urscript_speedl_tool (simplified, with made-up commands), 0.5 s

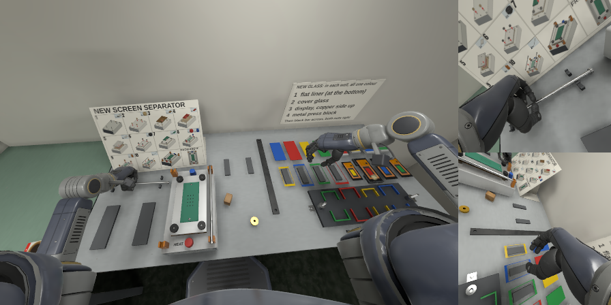R 318 450 318, 0 100 0, -83 0 56, 28, tips 15 25 124, 24 68 125, 6 68 125, -10 41 66, -22 39 59. L -407 604 303, 0 100 0, 8 0 -100, 0, tips 18 -37 106, 19 -56 107, 6 -45 64, -10 -42 57, -21 -41 52. Base. Head -6 52. Camera 623, 0 78 62, 100 0 0

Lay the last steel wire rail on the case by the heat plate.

right: speedl(in_tool([0.000, 0.000, 0.000, 0.00, 0.00, 0.00]), a=5)
right: rq_move(181)
right: set_thumb([0.000, 0.000, 0.000])
right: set_index([0.000, 0.000, 0.000])
right: set_middle([0.000, 0.000, 0.000])
right: set_ring([0.000, 0.000, 0.000])
right: set_little([0.000, 0.000, 0.000])
left: speedl(in_tool([0.000, 0.000, -0.007, 0.01, 0.06, 0.00]), a=5)
left: rq_move(255)
left: set_thumb([0.000, 0.000, 0.000])
left: set_index([0.000, 0.000, 0.000])
left: set_middle([0.000, 0.000, 0.000])
left: set_ring([0.000, 0.000, 0.000])
left: set_little([0.000, 0.000, 0.000])
set_base([0.000, 0.000, 0.000])
set_head([0.00, 0.00])
